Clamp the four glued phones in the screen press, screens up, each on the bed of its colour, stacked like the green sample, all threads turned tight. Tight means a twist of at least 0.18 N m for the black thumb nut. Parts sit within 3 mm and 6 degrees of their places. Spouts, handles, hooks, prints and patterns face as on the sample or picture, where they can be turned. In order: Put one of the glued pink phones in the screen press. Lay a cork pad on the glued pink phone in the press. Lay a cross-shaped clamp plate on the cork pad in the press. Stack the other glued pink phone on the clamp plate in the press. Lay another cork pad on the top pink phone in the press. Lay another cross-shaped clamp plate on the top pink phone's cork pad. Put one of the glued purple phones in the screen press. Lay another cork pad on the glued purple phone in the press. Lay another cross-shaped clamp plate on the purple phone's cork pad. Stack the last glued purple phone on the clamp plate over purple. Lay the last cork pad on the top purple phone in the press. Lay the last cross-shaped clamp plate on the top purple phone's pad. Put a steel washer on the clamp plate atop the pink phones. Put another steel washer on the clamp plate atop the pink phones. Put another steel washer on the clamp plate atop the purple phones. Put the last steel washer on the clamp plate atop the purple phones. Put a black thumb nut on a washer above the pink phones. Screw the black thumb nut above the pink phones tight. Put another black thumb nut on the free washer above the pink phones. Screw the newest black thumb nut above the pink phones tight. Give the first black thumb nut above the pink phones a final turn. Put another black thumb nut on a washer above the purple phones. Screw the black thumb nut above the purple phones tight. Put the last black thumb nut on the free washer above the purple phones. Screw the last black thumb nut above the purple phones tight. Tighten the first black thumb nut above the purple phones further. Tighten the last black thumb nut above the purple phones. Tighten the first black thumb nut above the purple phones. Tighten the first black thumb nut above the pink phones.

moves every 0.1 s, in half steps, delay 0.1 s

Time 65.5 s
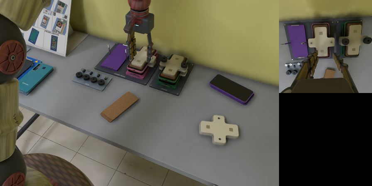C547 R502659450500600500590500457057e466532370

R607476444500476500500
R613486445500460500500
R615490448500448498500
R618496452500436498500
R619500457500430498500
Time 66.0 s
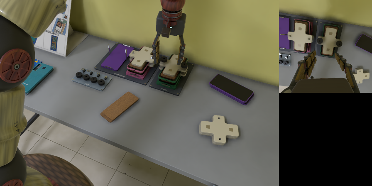C547 R529654438499600501598501480077e478531363

R620508459500428500500
R622512463500426498500
R621514465500428498500
R621514467500430498500
R619516469500438498500
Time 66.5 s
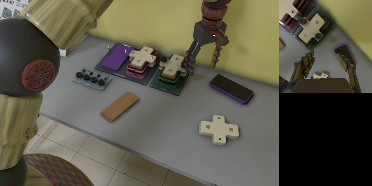C547 R560656428499600501591501541085e494540361

R616522470500446498500
R608530473501464496500
R595536476501478496500
R565542482
R539542489
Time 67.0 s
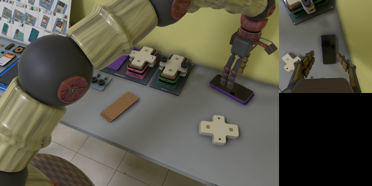C547 R588663422499600500568500573085e511557360

R515532497
R504518499
hold
hold
R496496499
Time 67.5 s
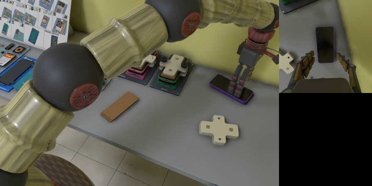C547 R594671420500600501567500574085e515564360

R496498499500500500500
hold
hold
hold
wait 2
R496494499
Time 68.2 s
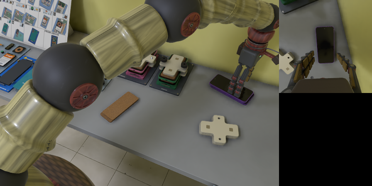C547 R594671420500600501567499574085e515564360

R494494501
hold
R494496501
hold
hold
R498504500
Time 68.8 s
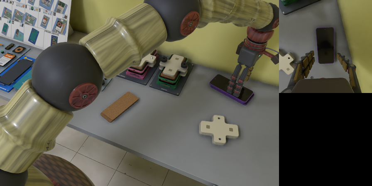C547 R593671421500600501567499574085e515563361

R498512500
R498520500
R500522500
R498520500
R496516499
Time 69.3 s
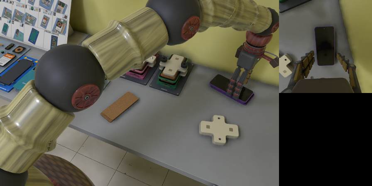C547 R594676421500600501567500574085e516566361

hold
hold
hold
R498496498500500500483
hold
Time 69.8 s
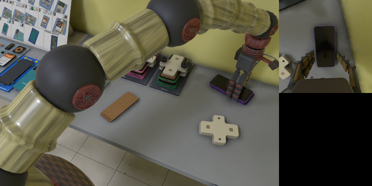C547 R594677421500600501567499574085e516567362

hold
hold
hold
R496496499
R496496499
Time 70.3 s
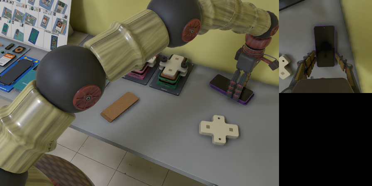C547 R594678421500600501567500574074e516568362

hold
hold
hold
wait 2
R496492499
R496486499
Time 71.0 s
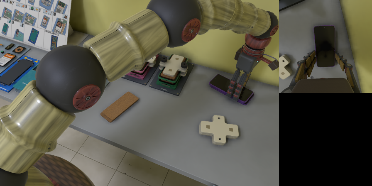C547 R594678421500600501567500574074e516568362

R496470499
R496452499
R485428503
R468414506
R438412516
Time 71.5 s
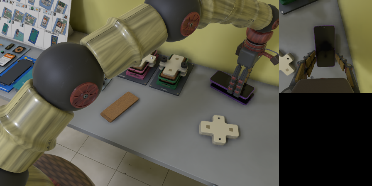C547 R593671421500600500567500574073e514563361

R408426520
R384452528500510502500
R378468528500522502500
R372482529500532502500
R374482530502540502500
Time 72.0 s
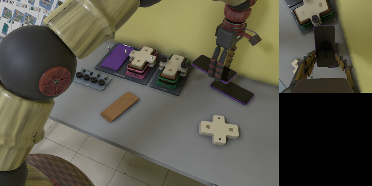C547 R571656426501600501572499569073e500543360

R373484532502546502500
R375486534500550502500
R376488540500554502500
R377490544500556502500
R380494547502558502500
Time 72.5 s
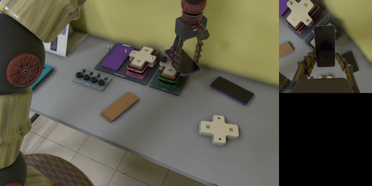C547 R542654433501600500592499540073e483532362

R381498552502558502500
R385500554502556502500
R388500559502554502500
R390502561502550500500
R391504564502546500500
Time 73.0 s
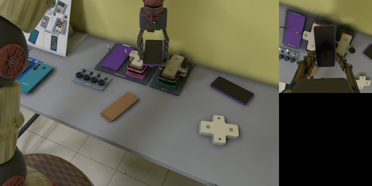C547 R512654446501600500600499491073e469530368

R391506564502538500500
R394506562502530502500
R401508557502518502500
R412508552
R431512537
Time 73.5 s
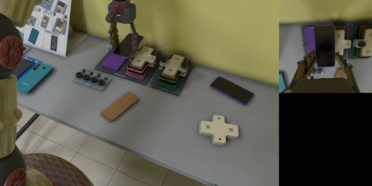C547 R482657464500600500590499457073e457534377

R452514525
R475512511
R493508505
Re504504513
hold
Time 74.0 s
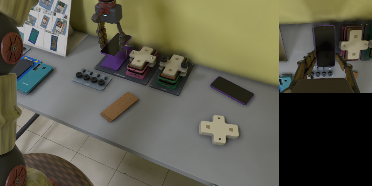C547 R471661470500600500590500457073e452538382

R500494498502500498500
hold
hold
hold
R501494496
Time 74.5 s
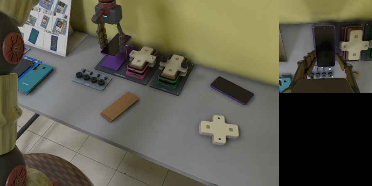C547 R471662470500600501590500457073e452538382

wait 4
R503494495
hold
hold
hold
R500500498
R500506498
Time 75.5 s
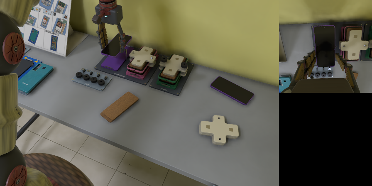C547 R472662470500600501590500457073e452537382

R500518498500500500500
R500528498
R501540496
R501544496
R501538496
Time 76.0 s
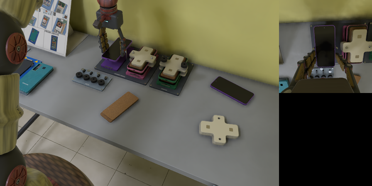C547 R472667470500600500590500457073e453541384

R500526498
R500514498
R501510496500500500510
R500502498
hold
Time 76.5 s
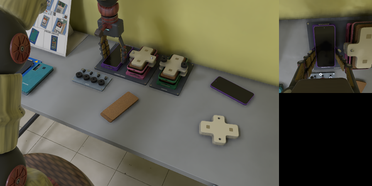C547 R472676470500600500590500457074e453545386

hold
hold
hold
hold
hold
R501486496
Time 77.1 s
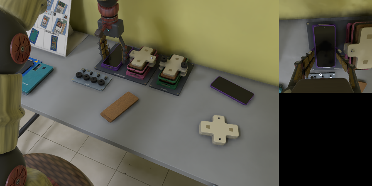C547 R472677470500600500590500457084e453546387

R501474496
R501448494
R501432486
R503422456500504500500
R504432417500510500485
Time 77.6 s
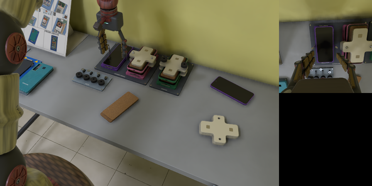C547 R472667469500600500590500457084e453540383

R505454385500516500500
R506480369500520500500
R507500363498522502500
R507508363498522502500
R507514365498522502500
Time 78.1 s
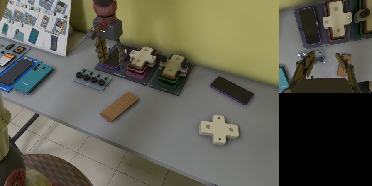C547 R473660443500600501584501445078e452523364

R505518364498520500500
R506520369498516500500
R505524376498512500500
R504530399
R503534425
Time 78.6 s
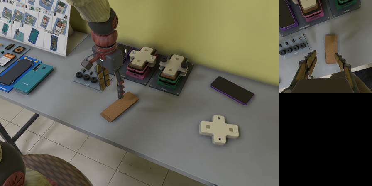C547 R475666408500600501574501432069e452515348

R502532458
R502524480
R501512494
hold
hold
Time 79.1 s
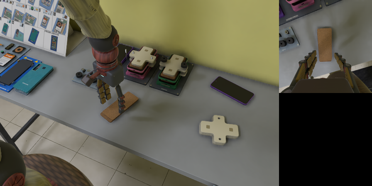C547 R476672400500600500574500432069e454516347

hold
R500496498
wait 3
R500504498
R502512498
R502522498
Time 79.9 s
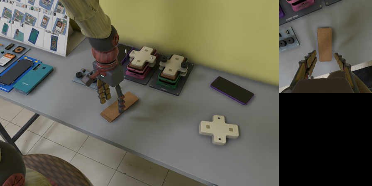C547 R476672400500600500574500432069e454516347

R502526498
R500522498
R500514498
hold
hold
